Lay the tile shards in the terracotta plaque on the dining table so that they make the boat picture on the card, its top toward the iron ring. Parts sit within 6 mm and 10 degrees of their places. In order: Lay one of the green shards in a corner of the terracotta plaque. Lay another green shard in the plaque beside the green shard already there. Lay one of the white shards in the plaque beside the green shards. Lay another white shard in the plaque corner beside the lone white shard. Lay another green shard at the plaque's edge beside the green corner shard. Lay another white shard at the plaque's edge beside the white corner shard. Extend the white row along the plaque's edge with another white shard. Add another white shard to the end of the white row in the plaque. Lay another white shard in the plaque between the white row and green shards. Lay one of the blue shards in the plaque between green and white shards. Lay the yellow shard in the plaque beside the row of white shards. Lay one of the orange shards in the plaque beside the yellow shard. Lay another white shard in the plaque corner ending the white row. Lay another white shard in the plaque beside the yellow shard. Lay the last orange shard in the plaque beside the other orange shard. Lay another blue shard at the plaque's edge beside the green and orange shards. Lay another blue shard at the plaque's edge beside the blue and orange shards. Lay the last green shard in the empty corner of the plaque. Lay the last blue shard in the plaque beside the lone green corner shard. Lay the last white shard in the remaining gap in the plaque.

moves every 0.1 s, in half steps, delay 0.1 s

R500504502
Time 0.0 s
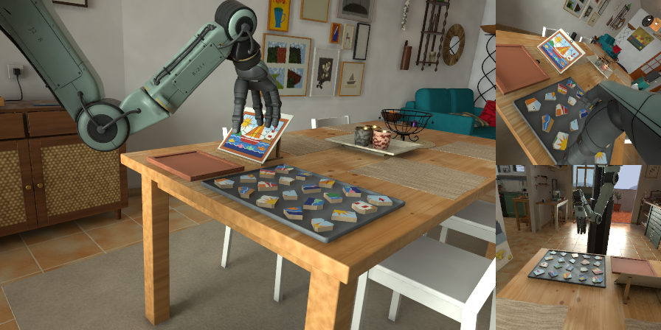C515 R508531478500600500548500588115t519487648i527625649m505626650r484626645e434530438

B500500499
R502502502 B500500495
B500500490
B500500484
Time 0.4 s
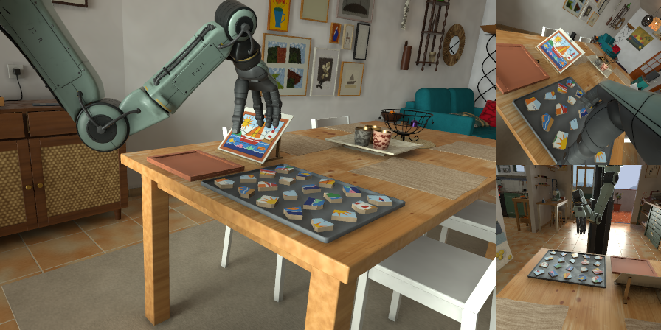C515 R508531476500600500549500587115t519487648i527625649m505626650r484626645e434530438

B501500479
B501500474
R502504502 B501500470
B500500466
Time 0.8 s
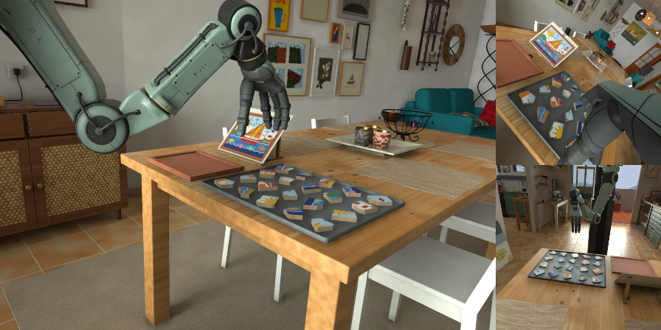C515 R514531466500600500556500583115t519487648i527625649m505626650r484626645e436530433

B500500462
B501500457
B501500453
R502504502 B501500450
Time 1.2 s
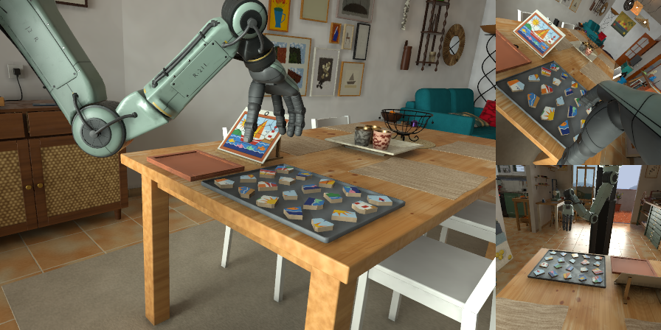C515 R520531447500600500566500575115t519487648i527625649m505626650r484626645e439530425

B501500447
R502502500 B501500444
B501500440
B502500438
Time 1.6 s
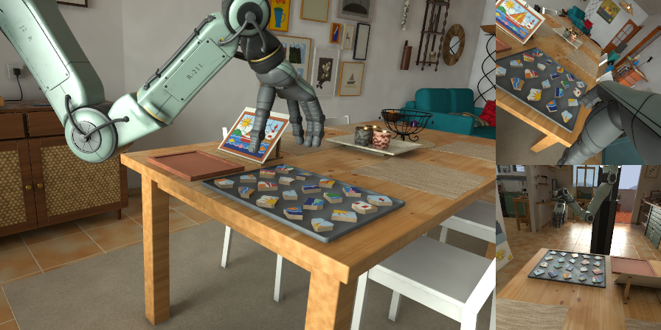C515 R524531425500600500577500564115t519487648i527625649m505626650r484626645e440530417

B502500436
B501500434
B501500433
B501500432
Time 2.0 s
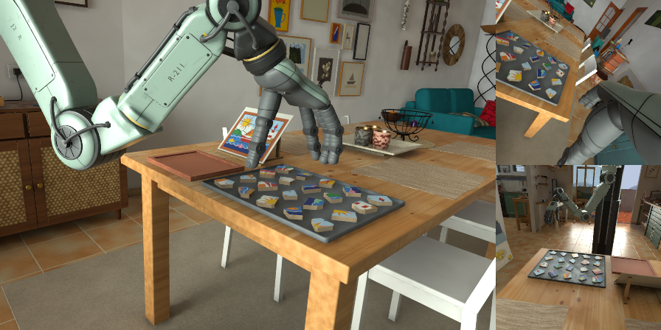C515 R524531392500600500589500545115t519487648i527625649m505626650r484626645e440530401

B502500431
B502501430
B501501431
B502501430
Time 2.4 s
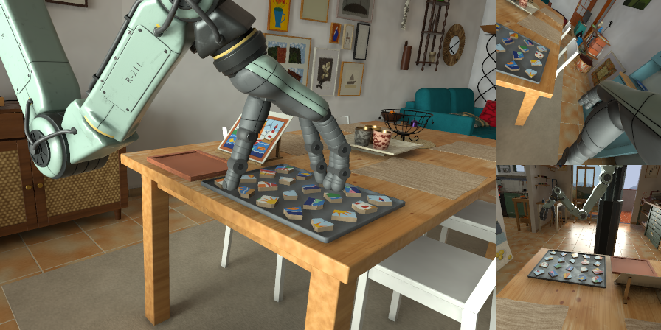C515 R517531361500600500597500526115t519487648i527625649m505626650r484626645e437530388

R496500503 B503500428
B503500430
B501500434
B500500436
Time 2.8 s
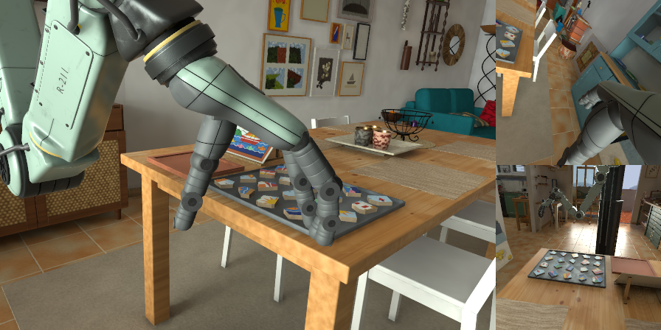C515 R505532332500600501600500505115t519487648i527625649m505626650r484626645e430531377

B500500439
B501500441
R510508496 B501500444
B501500447
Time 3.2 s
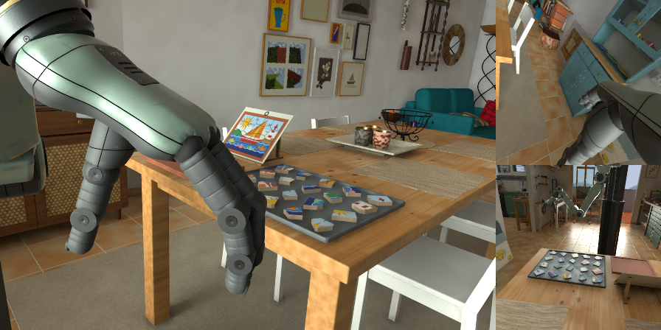C515 R489531314500600500599500488115t519487648i527625649m505626650r484626645e425531370

B502500451
B501500454
B501500458
B501500462
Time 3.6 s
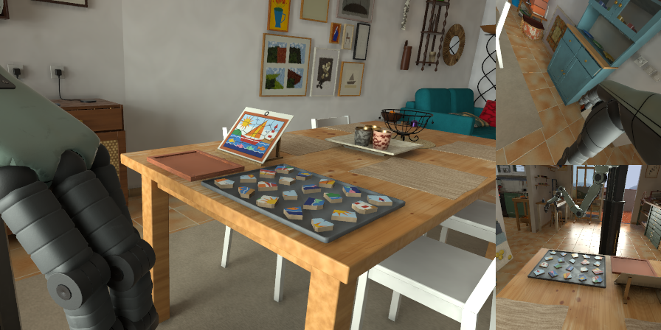C515 R474531298500600500596500473115t519487648i527625649m505626650r484626645e419531364

B501500467
B501500471
R503500504 B501500476
R503500506 B500500480
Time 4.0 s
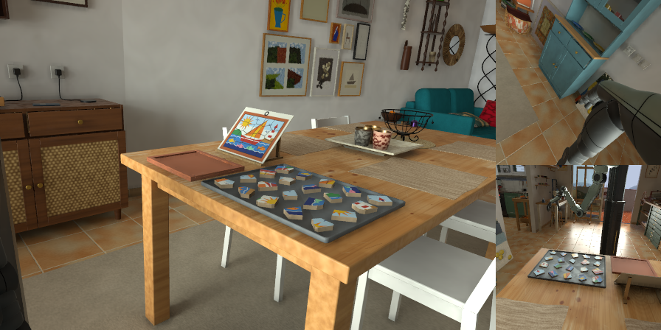C515 R462531288500600500593500464115t519487648i527625649m505626650r484626645e414531360

B500500486
R503502504 B500500491
hold
B502500502
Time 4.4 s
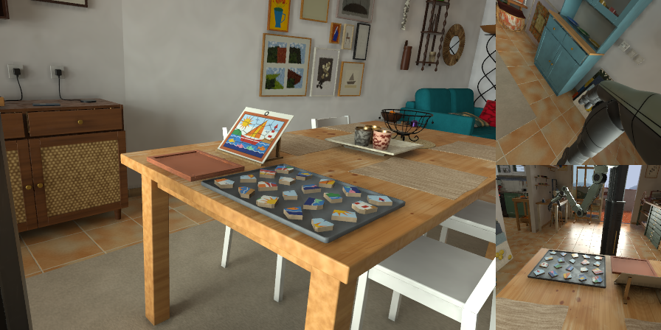C515 R458531286500600500592500460115t519487648i527625649m505626650r484626645e411531358

B506500509
B511501518
B516501526
R506504501 B520501532
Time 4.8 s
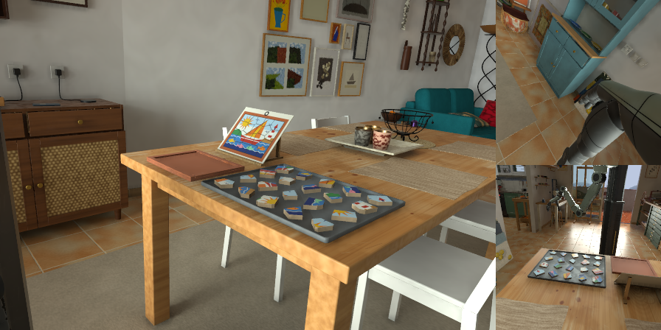C515 R468531288500600500594500465115t519487648i527625649m505626650r484626645e418531358

R507502503 B525501537
B529501544
B532502550
B535502556
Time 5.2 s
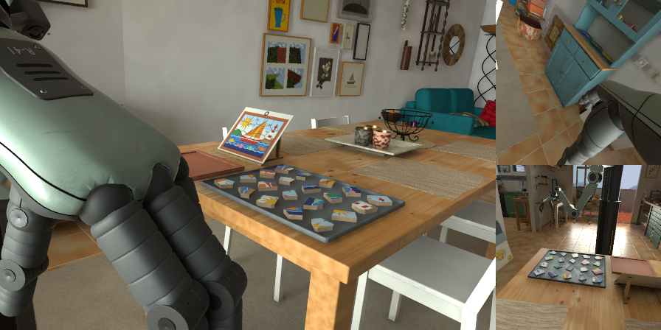C515 R492531296500600500597500476115t519487648i527625649m505626650r484626645e431531359

B537502558
R503502504 B538502561
B540503564
B541503565
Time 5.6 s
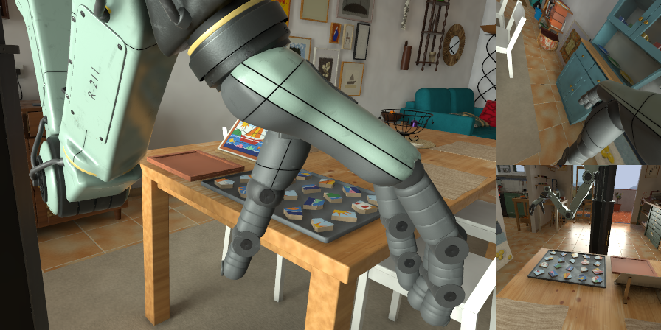C515 R528531314500600500600500495115t519487648i527625649m505626650r484626645e456531365

B540503565
B539503562
B538503559
B535502555
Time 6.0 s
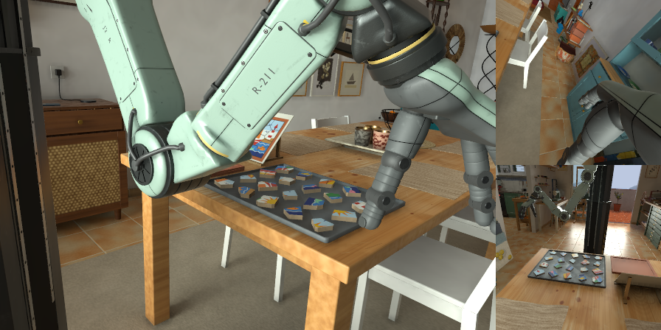C515 R566532345499600500598501518115t519487648i527625649m505626650r484626645e488530377

B532502551
B528502547
B525502541
B521501533
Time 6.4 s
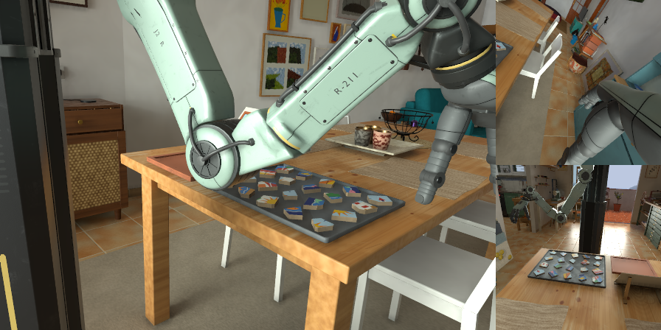C515 R586531370500600499595500532115t519487648i527625649m505626650r484626645e504530390

B517501525
R498502498 B512501519
B507501512
hold
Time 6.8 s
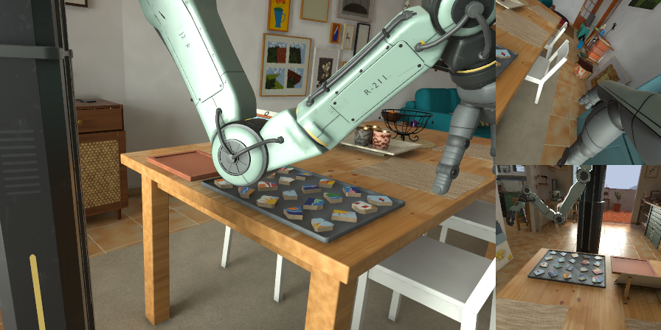C515 R593531379500600500593500537115t519487648i527625649m505626650r484626645e510530394

R501502496
hold
hold
hold
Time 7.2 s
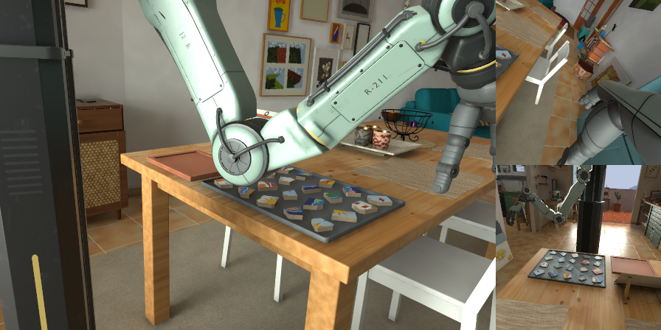C515 R593531379500600500593500538115t519487648i527625649m505626650r484626645e511530395

hold
hold
hold
B500500500
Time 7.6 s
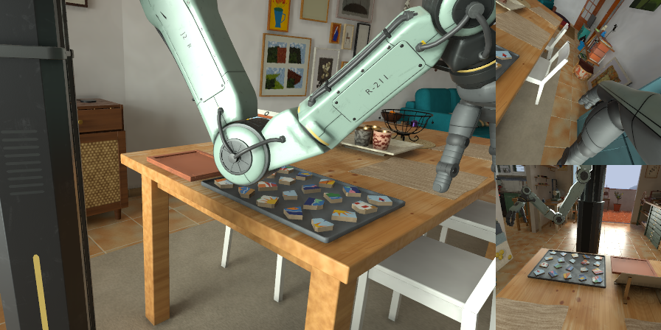C515 R593531380500600500592500538115t519487648i527625649m505626650r484626645e511530395

Ri498500500m500489500r500496501
Ri496500500m500459491r499473499
Ri494500499m501435465r501432476
Ri494500499m503442447r503429446
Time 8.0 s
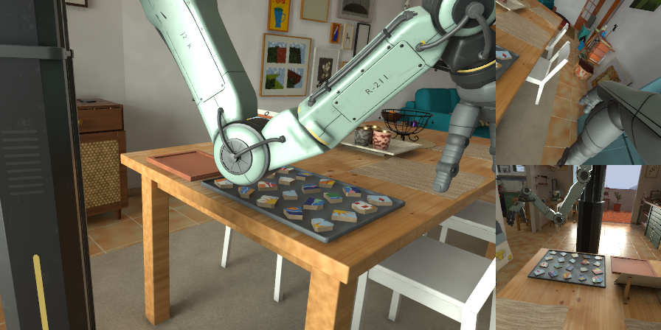C515 R593531380500600500592500538105t519487648i524625649m505598646r483609646e511530395

Rm501469455r504455439
Rm501491473r502488458
Rr501498487
Rm500499495r500500495
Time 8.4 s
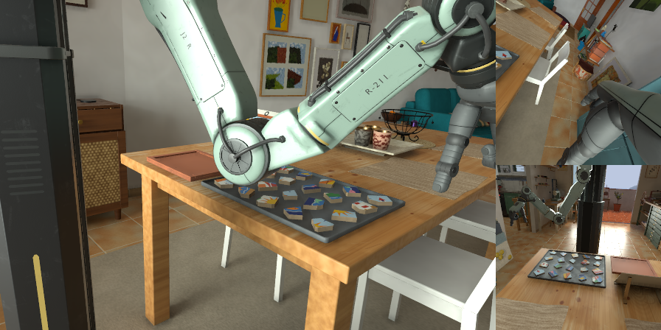C515 R593531380500600500593500538083t520487648i520625648m507553593r487548583e511530395

hold
hold
R502502502
R502490502e493490495
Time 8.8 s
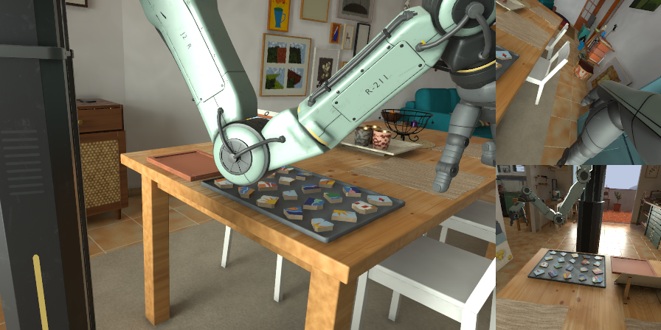C515 R593531380500600500593500538082t520487647i519625648m507552590r487548580e511530395

R502474502e493472495
R502460500e495460495
R502454500e497458492
R502454502e497460492
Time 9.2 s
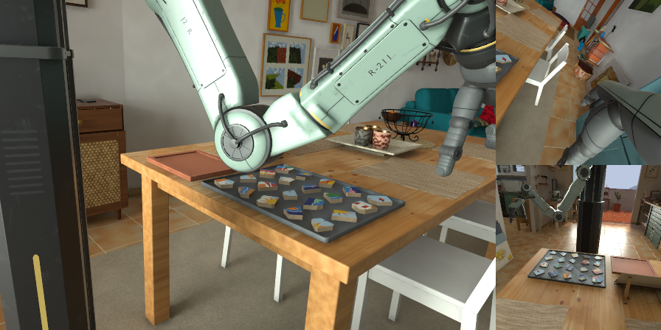C515 R593522380500600500593500538082t520487647i519625648m507552590r487548580e511521395

R502462502e495462495
R502466502e491464495
R502474502e488466498
Re486480498
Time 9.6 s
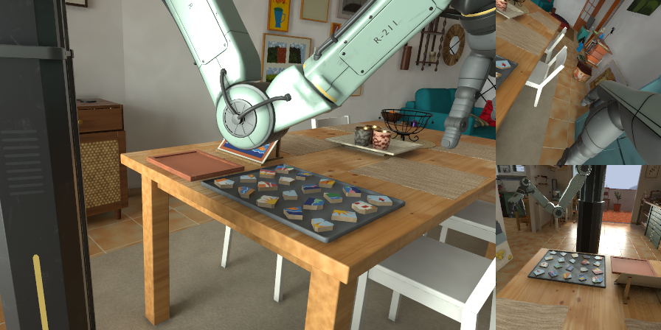C515 R593514380500600500593500538082t520487647i519625648m507552590r487548580e512515395

hold
hold
hold
hold
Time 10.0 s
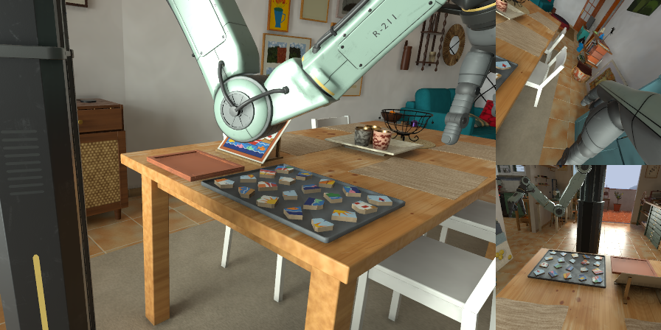C515 R593514380500600500592500538082t520487647i519625648m507552590r487548580e511512395

hold
R499504508500498500500t500502501i500491502
R497508521t500505501i500488502
R495514541500494500500t500508501i500486501
R490520562500490500500t500511501i500489500
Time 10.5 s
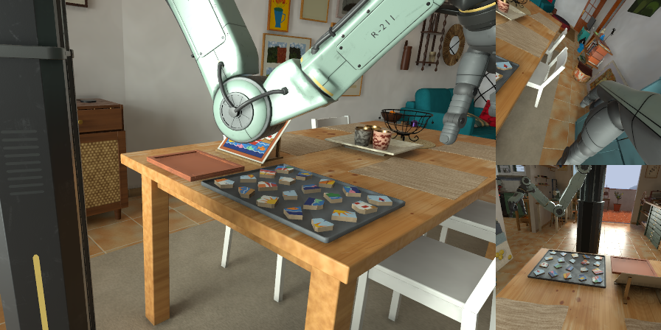C515 R592514383500600500592500539075t520489648i520615650m507552590r487548580e509513398

R484526586500486500500t500510501i500490500
R476532603500484500500t500507499i500490500
R476534611500482500500t500505498i500494500
R474536616500482502500t500507499i500495500
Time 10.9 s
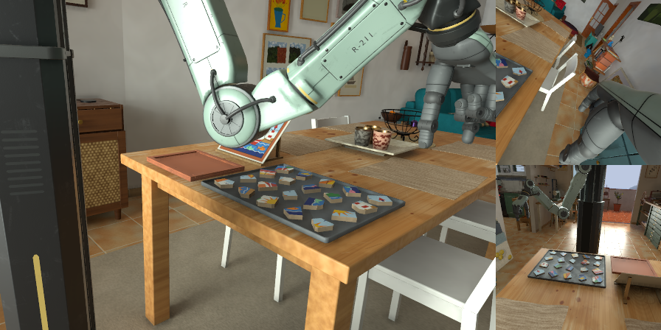C515 R589519400501600499588500548057t520501649i520603650m507552590r487548580e504517405

R474538616502482502500t500509500i500496500
R476540615502482500500t500511500
R476540615502480500500i501492500m500500499r500500499
R474540616502480500500t499500500i500499500
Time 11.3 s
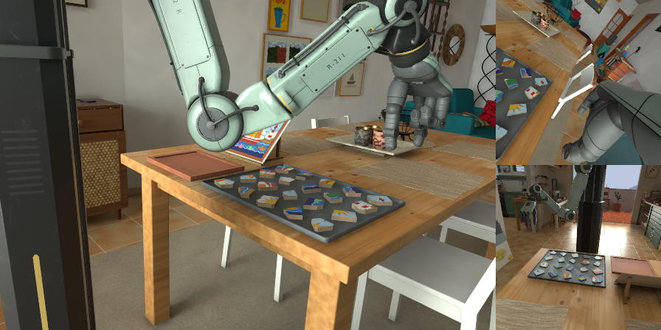C515 R582528428500600499579500561043t520512649i520597650m507552590r487548580e493522416

R474540616502482500500t499500500i500501500
R476542615502482500500t500501500
R477544617502482500500m500500501r500500501
R476544615502482502500
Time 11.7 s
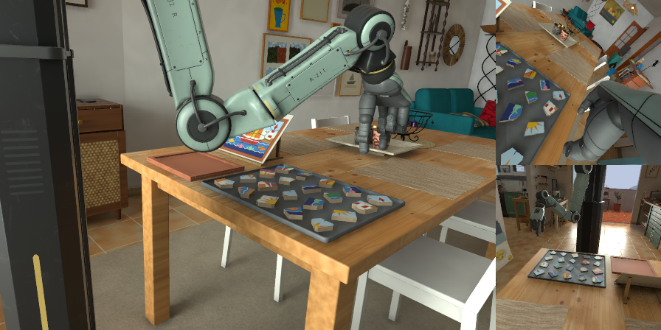C515 R576536454500600499569501572041t519514649i520596650m507552589r487548579e487523422

R476544615502480502500
R477546617502482500500
R477546617502482500500
R476546615502482500500
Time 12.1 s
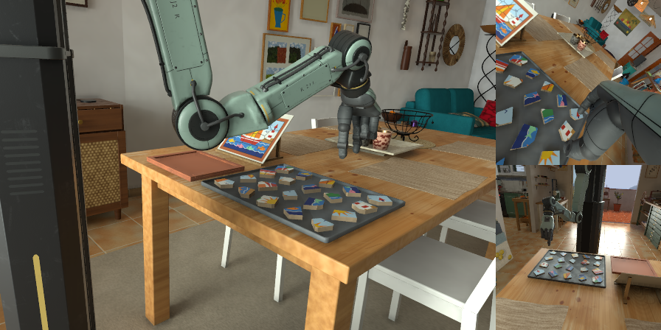C515 R571544477500600499560501580040t520515649i520597650m507552590r487548580e485523425

R477548617504482499500
R477550617504482499500
R477550617502482500500
R477550617502480500500
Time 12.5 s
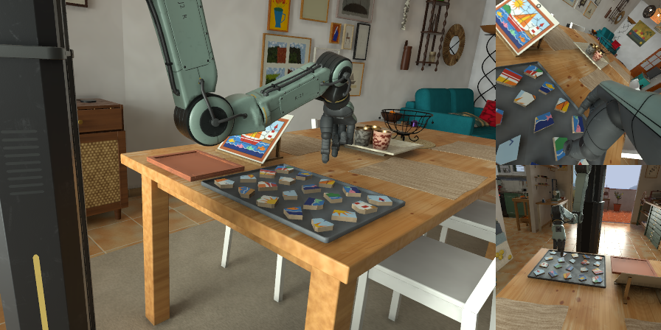C515 R564555506500600499546501589040t520515649i520597650m507552590r487548580e488522434

R477550617502480500500
R478550615502482500500
R482544600504486499500
R485536582504488499500
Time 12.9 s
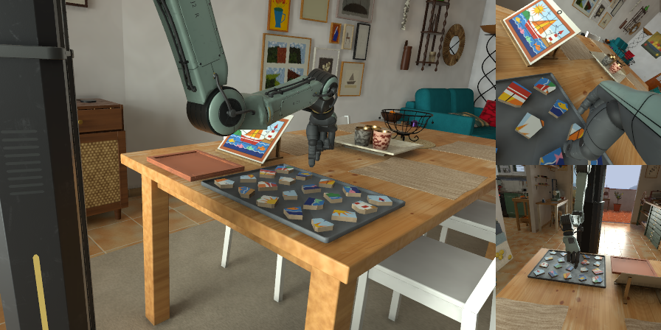C515 R559565528500600498534502594040t520515649i520597650m507552590r487548580e492519443

R491526556502492500500
R498518535502496500500
R503510516
hold
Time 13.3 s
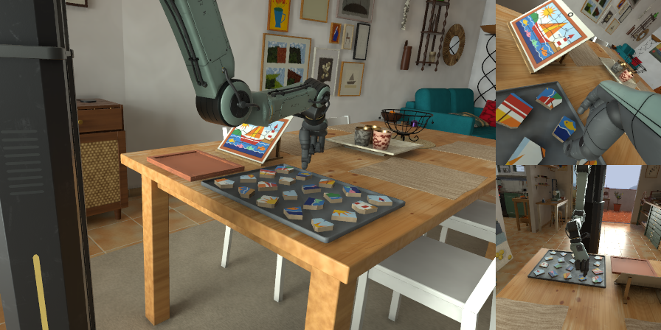C515 R556570542500600499528501596040t520515649i520597650m507552590r487548580e496516450

R504504501
hold
hold
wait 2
R505506503
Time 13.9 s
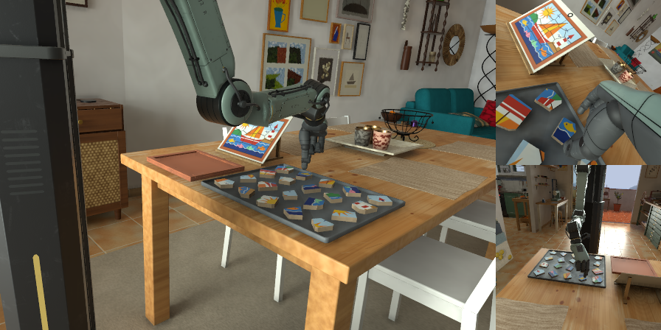C515 R556570542501600500528500596040t520515649i520597650m507552590r487548580e496516450

R505508503
R505506503500498500500
hold
hold
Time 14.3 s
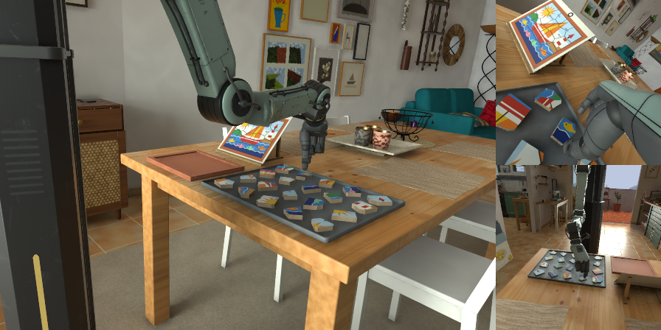C515 R556571542501600500527500596040t520515649i520597650m507552590r487548580e496516450

R498508500500500502500
R494514499
R492522499
R492530501500498500500
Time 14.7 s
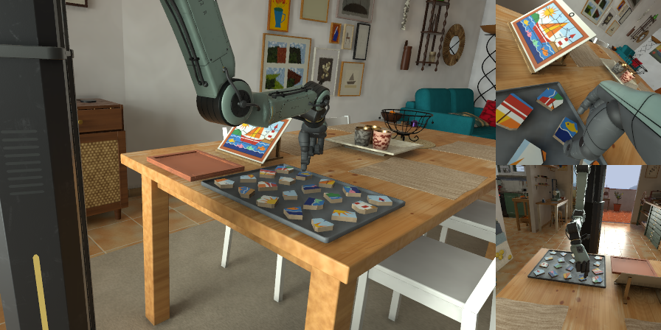C515 R555572542500600500527500596040t520515649i520597650m507552590r487548580e496516450

R496526503
R500518502
R502518502
R502518502
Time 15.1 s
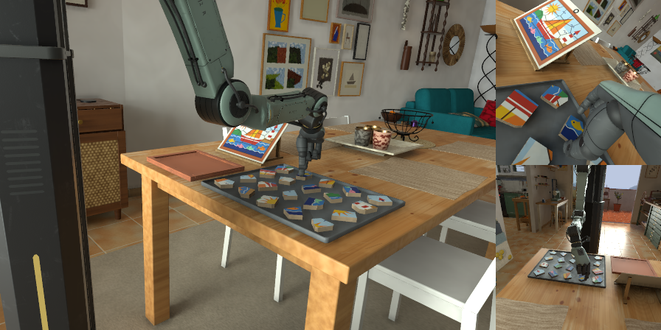C515 R554577542500600500526500596040t520515649i520597650m507552590r487548580e495516449

R502512502
hold
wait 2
R502506502
R502510502
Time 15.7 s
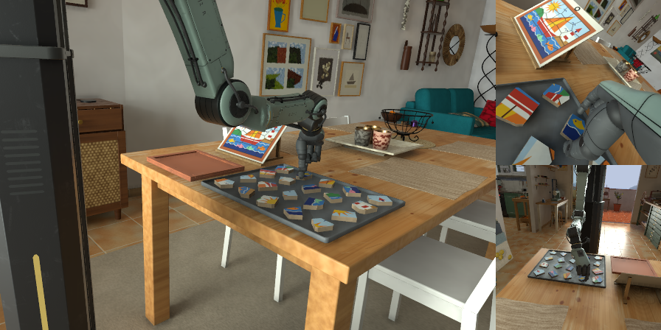C515 R554578542500600500526500596040t520515649i520597650m507552590r487548580e495516449

R503514504
R505516503
R504516501502500500500
R502516500
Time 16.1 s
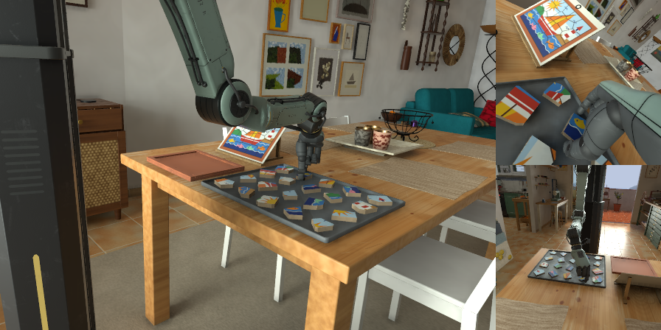C515 R554580542500600500526500596040t520515649i520597650m507552590r487548580e495516450

R502504502
R502504502
hold
hold
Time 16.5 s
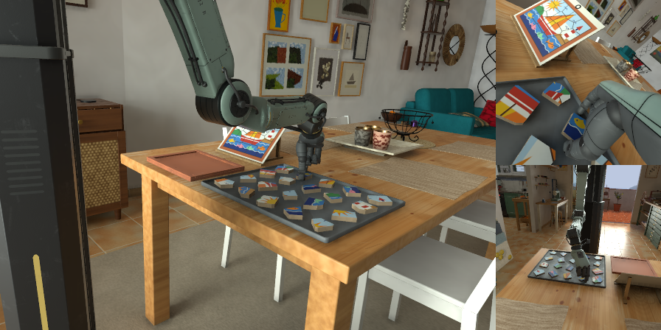C515 R554580542500600500526499596040t520515649i520597650m507552590r487548580e495516450

hold
hold
R502504502
R500502502
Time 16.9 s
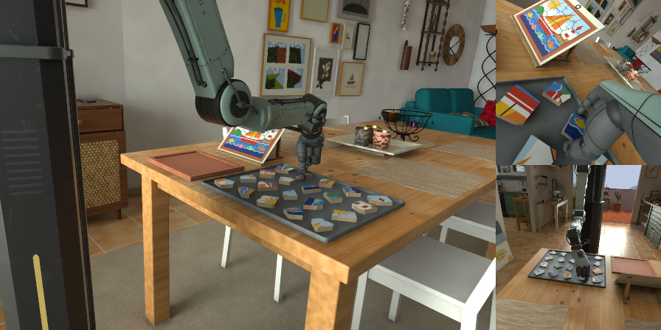C515 R554580542500600501526499596040t520515649i520597650m507552590r487548580e495516449

R500502502498500500500
R502502502
hold
hold
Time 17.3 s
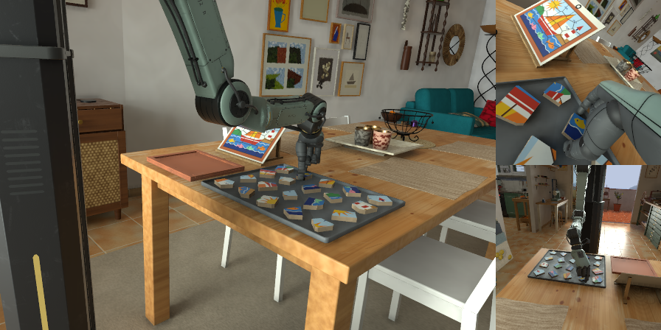C515 R554580542500600500526500596040t520515649i520597650m507552590r487548580e495516450

Rt500503500i500497500
Rt500507500i500493500
Rt500510500i500490500
Rt500501500i500499500
Rt500504500i500496500m500500498r500500498
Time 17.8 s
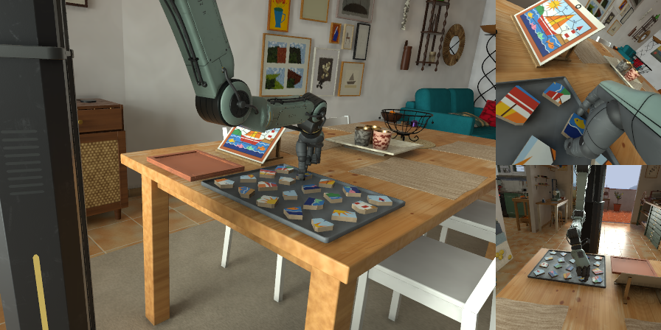C515 R554580542500600500526500596030t520522649i520590650m508552590r487548580e495516450

Rt501507499i501492499m501499496r500500496
Rt501511499i501489499
Rm500500496r500500496
Rt500511498i501489498m500500496r500500497
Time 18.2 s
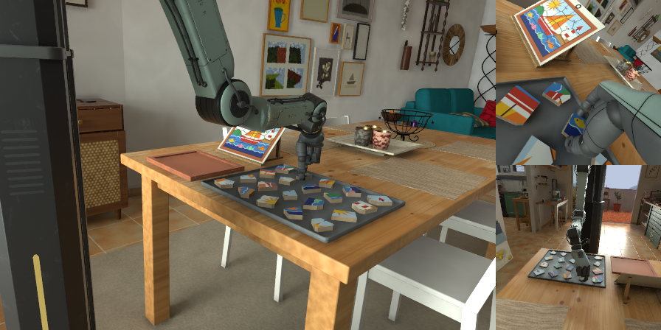C515 R554580542500600500526500596028t520523649i520589650m508551586r487548576e495516450

Rt500512498m500500496r500500497
Rm500500496r500500497
Rm500500496r500501497
hold
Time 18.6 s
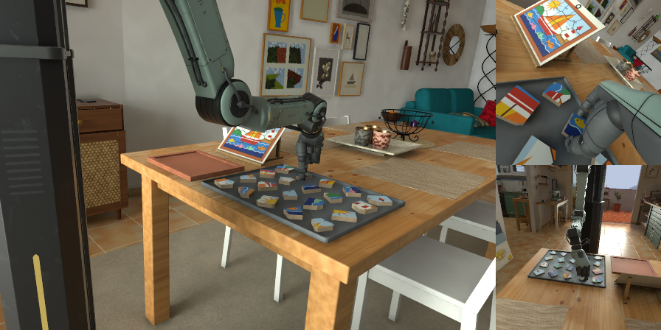C515 R554580542500600500526500596028t520523649i520589650m508552581r487549572e495516450

R502498502m500500497r500501497
R500488502
R488478504m500501498r500501497
R469472509500504502500
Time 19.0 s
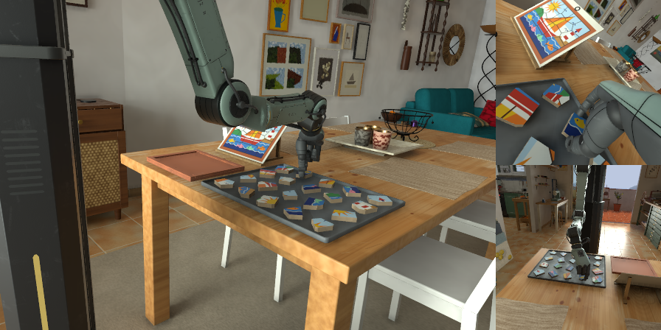C515 R553577542500600500526500596028t519523649i520589650m508552578r487550569e494517449

R446470515498506502500
R422476519498508500500m500502499r500502499
R403482526498510500500
R387490529496512503500
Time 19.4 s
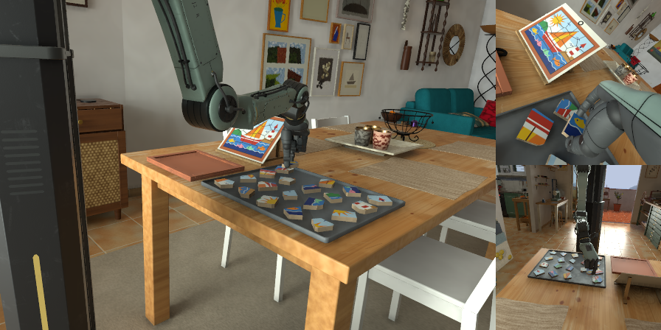C515 R539571546500600499532501595029t519523649i520589650m508553576r487551567e488519447

R381494530496514503500
R379498530498514502500
R380500532498512502500
R379500530498512502500
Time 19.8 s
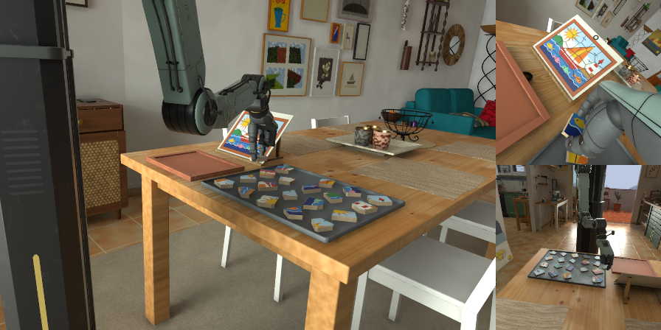C515 R512569552499600497541503591029t519523649i520589650m508554576r487552567e478521445

R379500530498512502500
R379502530496512503500
R379504530496512503500
R380506532498514502500
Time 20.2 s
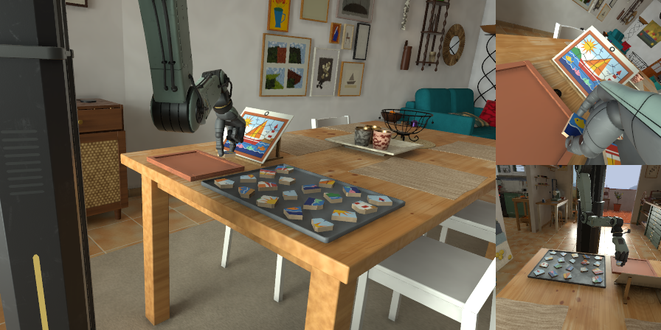C515 R481569560498600495551505586029t519523649i520589650m508554576r487552567e468520449

R378506532498514502500
R379508530498512502500
R379510530499512504500
R379512530497512505500
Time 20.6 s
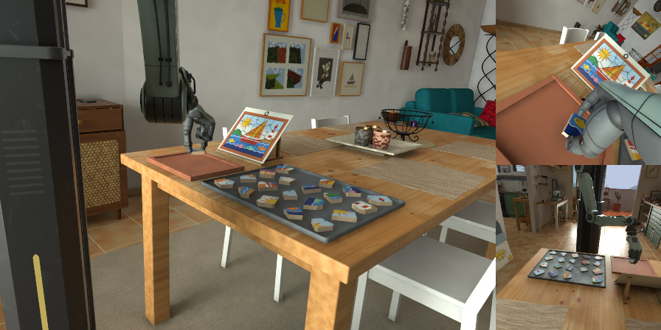C515 R457570566497600495559506581029t519523649i520589650m508554576r487552567e462518456

R389512528496512503500
R407510523498510502500
R432510517500506502500
R457508511500504502500
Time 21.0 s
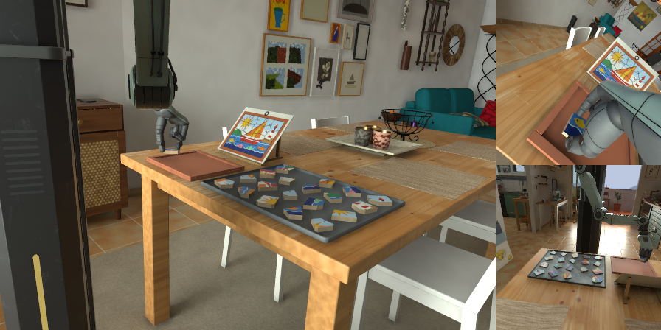C515 R432572572495600494566508575029t519523649i520589650m508554576r487552567e449510469

R479504506
R494502503
R500504502500500502500
hold
